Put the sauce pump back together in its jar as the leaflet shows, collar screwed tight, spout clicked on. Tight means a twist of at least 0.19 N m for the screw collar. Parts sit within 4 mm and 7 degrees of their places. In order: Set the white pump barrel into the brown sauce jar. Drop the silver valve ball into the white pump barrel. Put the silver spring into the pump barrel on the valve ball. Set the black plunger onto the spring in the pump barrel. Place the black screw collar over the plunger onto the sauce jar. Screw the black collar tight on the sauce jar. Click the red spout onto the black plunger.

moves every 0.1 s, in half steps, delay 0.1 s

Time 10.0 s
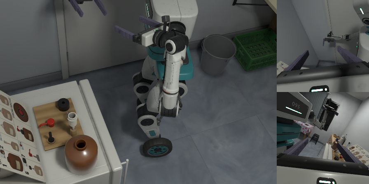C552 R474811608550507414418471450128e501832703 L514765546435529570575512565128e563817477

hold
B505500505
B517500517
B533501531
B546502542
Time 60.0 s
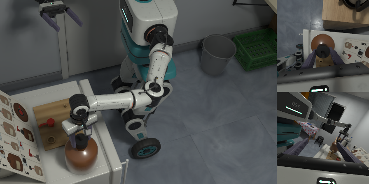C552 R448811582566507425430470435128e455832681 L472835439500600500418500443057e540785468

L500512500
hold
hold
L499508498500544500500
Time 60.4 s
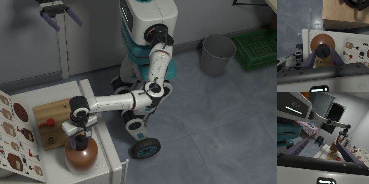C552 R448811582566507425430470435128e455831681 L472837439500600501418500443057e540785468

L499508498500588500500
L499508498498602501500
L499508498498604501500
L499508498498606501500e504496499
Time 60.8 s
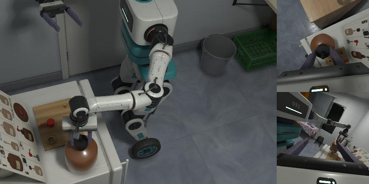C552 R448811582566507425430470435128e455832681 L472837439500600501400500499057e539786468

L499508498498606501500
L499508498500606503500
L499508498501606502500
L499508498501604502500
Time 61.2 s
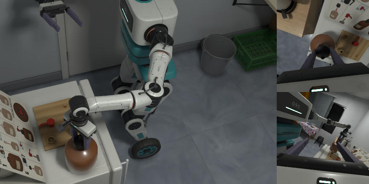C552 R448811582566507425430470435128e455832681 L472837439500600500429500570057e540785468

L499508498501604502500
L500508500501606502500
L500508500501606502500
L500508500501606502500
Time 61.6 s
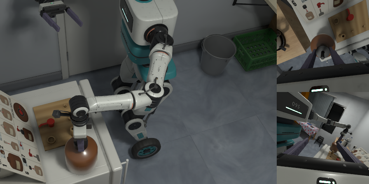C552 R448811582566507425430470435128e455832681 L472837439500600500499500600057e540786468

L500508500501606502500e504494499
L500508500503604500500e500496500
L500508500502604499500e497502500
Re502504496 L500508500500606500500e500502500
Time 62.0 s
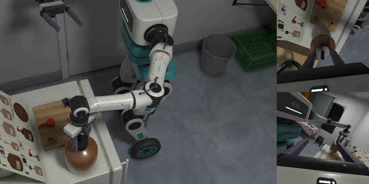C552 R448811582566507425430470435128e455832681 L472838439500600500570500572057e540785468

L500508500500606500500
L500508500502606499500
L500508500502606499500
L500508500500604500500
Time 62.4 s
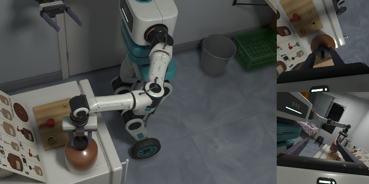C552 R448811582566507425430471435128e455832680 L472838439500600500600500501057e540785468

L500508500500604500500
L501508502500606500500
L501508502500598500500
L501506502500562500500
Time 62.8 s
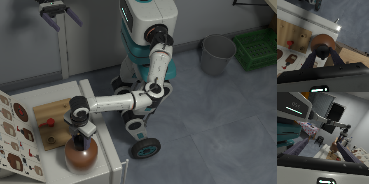C552 R448811582566507425430470435128e455832680 L472838439500600500572500431057e540786468

L501506502500524500500
hold
hold
L501506502502500499510
hold
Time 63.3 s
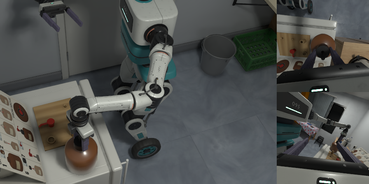C552 R448811582566507425430470435128e455832680 L472838439500600500558500419057e540786468

hold
hold
hold
hold
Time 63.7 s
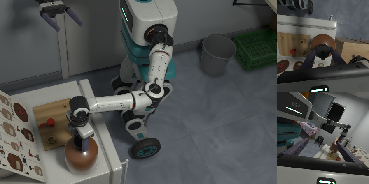C552 R448811582566507425430470435128e455832680 L472838439500600500558500419067e540786468

L500500500500494500500
L499500498500456500500
L499500498500414500500e500494500
L500500500500396500500
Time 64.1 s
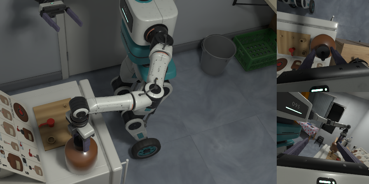C552 R448811582566507425430470435128e455832680 L472839439500600501569500428067e540786468

L500498500500392500500
L502500499500392500500
L500500500500392500500
L500500500500392500500
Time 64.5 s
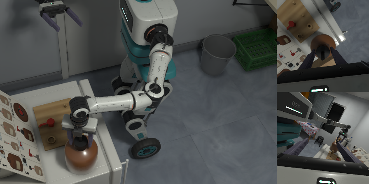C552 R448811582566507425430470435128e455832680 L472838439500600500600500499067e540786468

L500500500500392500500
L500500500502392499500e498494501
L500498500502392499500
L500498500500392500500
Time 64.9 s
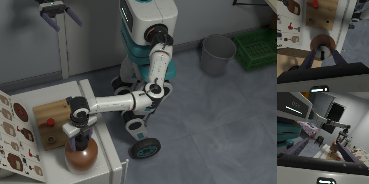C552 R448811582566507425430471435128e455832680 L472839439500600501569499572067e540786468

L501500502499392498500
L500500500499392498500
L497500500500392500500
L500500500500392500500
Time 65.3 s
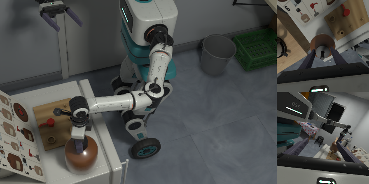C552 R448811582566507425430470435128e455832680 L472838439500600500495500600067e540786468

L500500500500392500500
L500500500500392500500e503494500
L500500500500392500500
L500498500499392498500
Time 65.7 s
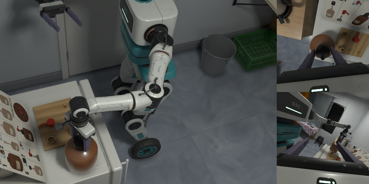C552 R448811582566507425430471435128e455832680 L472838439500600501424499564067e540785468

L501500502499394498500
L500500500500394500500
L502500499500392500500
L502500499500392500500
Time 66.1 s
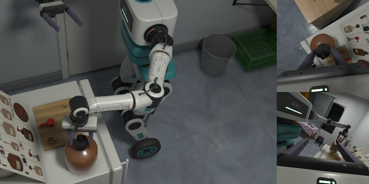C552 R448811582566507425430471435128e455832680 L472838439500600500401500489067e540785468

L500500500500392500500
L500500500500392500500
L500500500502392499500e498494501
L500500500502392499500
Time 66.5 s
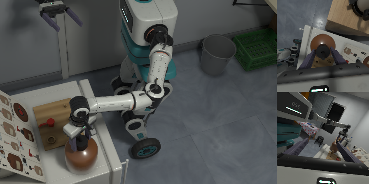C552 R448811582566507425430470435128e455832680 L472838439500600500440500420067e540786468

L498498501500400500500
L500500500500438500500
L500500500500478500500
L500500500
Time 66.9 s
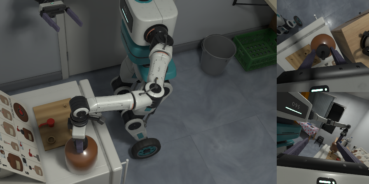C552 R448811582566507425430470435128e455832680 L472838439500600500503500400067e540785468

L500500500500500500484
hold
hold
hold
hold
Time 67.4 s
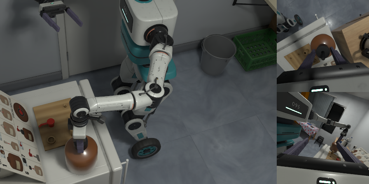C552 R448811582566507425430470435128e455832680 L472838439500600500505500400064e540785468

hold
L500500500500508500500
L500500500500546500494
L500500500500586500500
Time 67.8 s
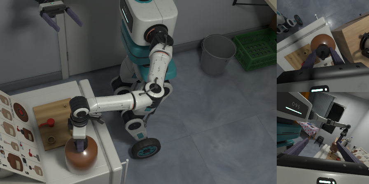C552 R448811582566507425430471435128e455832680 L472838439500600500502501400057e540785468

L500500500500604500500
L500500500500608500500
L500502500500608500500
L500502500500608500500
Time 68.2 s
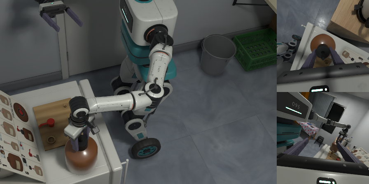C552 R448811582566507425430471435128e455832680 L472838439500600501436501423057e540786468

L500502500500608500500e500494500
L501502502501608502500
L501502502501608502500
L501502502500608500500
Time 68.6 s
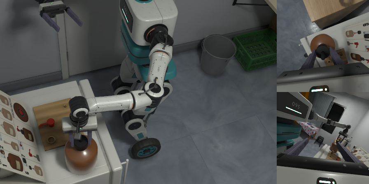C552 R448811582566507425430470435128e455832680 L472838439500600500400500494057e540785468

L501502502501610502500
L501502502501610502500
L501502502501608502500
L501502502501608502500
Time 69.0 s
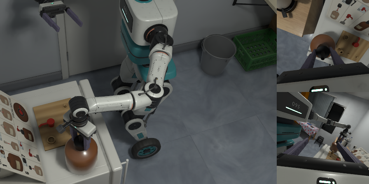C552 R448811582566507425430471435128e455832680 L472838439500600500428500569057e540786468

L501504502501608502500
L501504502501608502500e504496499
L501504502503608500500
L501504502503608500500
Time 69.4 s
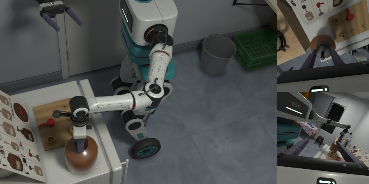C552 R448811582566507425430470435128e455832680 L472838439500600500501500600057e540786468

L501504502502608499500
L503504500502608499500
L502504499502608499500
L502504499502608499500
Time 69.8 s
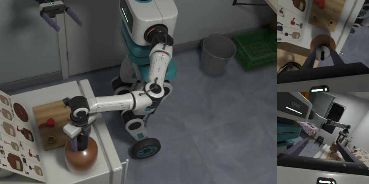C552 R448811582566507425430470435128e455832680 L472838439500600500573500568057e540786468

L500504500502608499500
L500504500500608500500e503496500
L500506500500608500500
L500506500500608500500
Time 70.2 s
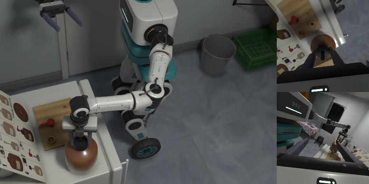C552 R448811582566507425430470435128e455832680 L472839439499600500600501493057e541786468

L500506500500608500500
L500506500500602500500
L500506500500564500500
L500506500500522500500
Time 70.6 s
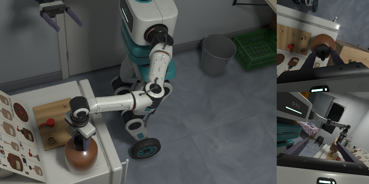C552 R448811582566507425430470435128e455832680 L472839439500600500565500424057e540786468

hold
hold
L500506500500500500510
hold
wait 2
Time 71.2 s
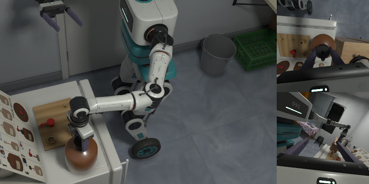C552 R448811582566507425430470435128e455832680 L472839439500600500557500418057e540786468

hold
hold
L500498500500474500500
L500498500500432500500
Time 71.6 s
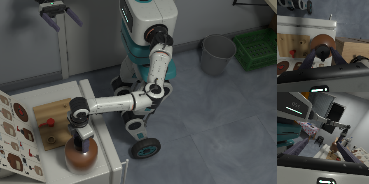C552 R448811582566507425430471435128e455832680 L472839439500600500557500418067e541786468

L500500500500402500500
L500500500500392500500e500494500
L500498500500392500500
L500498500500392500500
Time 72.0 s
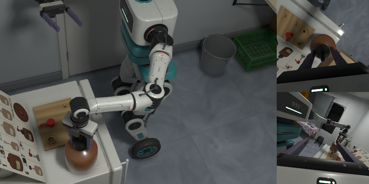C552 R448811582566507425430471435128e455832680 L472839439500600500595500468067e541786468

L500500500502392499500
L500500500502392499500
L500500500500392500500
L500500500500392500500
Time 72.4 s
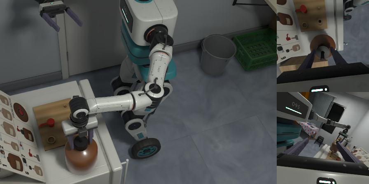C552 R448811582566507425430470435128e455832680 L472839439500600501588499547067e540786468

L500500500500392500500
L500500500500392500500e499494498
L500500500499392498500
L500500500500392500500
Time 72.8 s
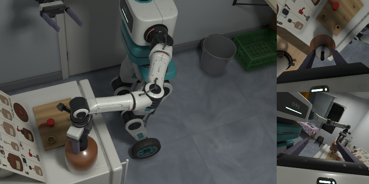C552 R448811582566507425430471435128e455832680 L472839439500600501526499597067e540786468

L500500500500392500500
L500500500500392500500
L500500500500392500500
L500500500500392500500
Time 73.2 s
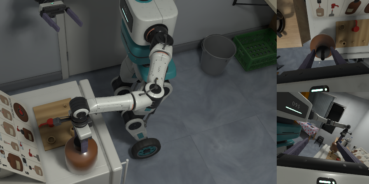C552 R448811582566507425430471435128e455832680 L472839439500600501447499585067e540786468

L500498500499392498500
L500498500499392498500e501492502
L500500500500392500500
L500500500500392500500
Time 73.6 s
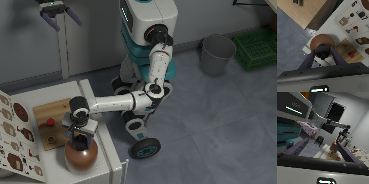C552 R448811582566507425430471435128e455832680 L472839439500600500402500520067e540786468

L500500500502392499500
L500500500500392500500
L500500500500392500500
L500500500500392500500
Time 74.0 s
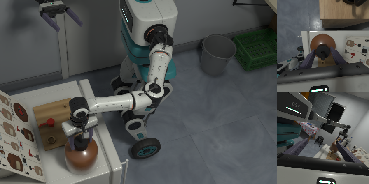C552 R448811582566507425430471435128e455832680 L472839439500600500419500442067e540786468

L500500500500392500500
L500500500500392500500
L500500500502416499500
L500500500502458499500
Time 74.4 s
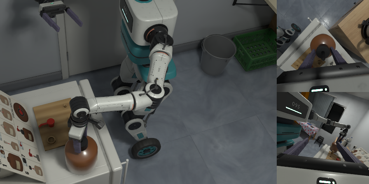C552 R448811582566507425430470435128e455832680 L472839439500600500487500401067e541786468

hold
hold
L500498500500502500484
Le500492500
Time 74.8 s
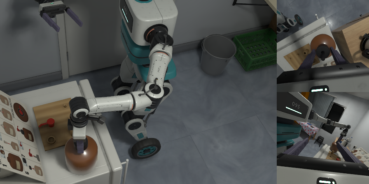C552 R448811582566507425430470435128e455832680 L472839439500600501505501400067e540786468

L500500500
hold
hold
hold
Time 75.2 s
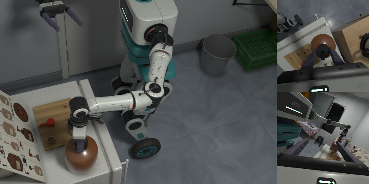C552 R448811582566507425430470435128e455832680 L472838439500600501505501400057e540785468

L500502500500524500500
L500502500500568500500
L500502500498598501500
L500502500498606501500
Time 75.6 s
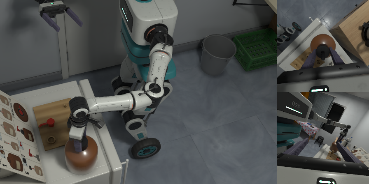C552 R448811582566507425430471435128e455832680 L472839439500600501472501404056e540785468

L500502500500608500500
L500502500501608502500
L500502500501608502500
L500504500501608502500
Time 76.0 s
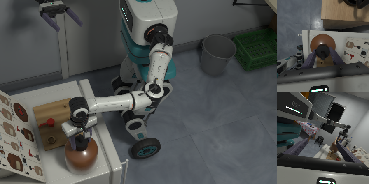C552 R448811582566507425430470435128e455832680 L472839439500600501411501454056e540786468

L500504500500608503500e507496499
L500504500500608503500
L500504500501608502500
L500504500501608502500
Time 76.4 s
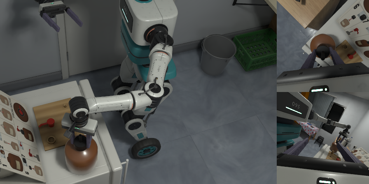C552 R448811582566507425430471435128e455832680 L472839439500600500406500534056e540785468

L500504500501608502500
L500504500501610502500
L500504500501610502500
L500504500501608502500
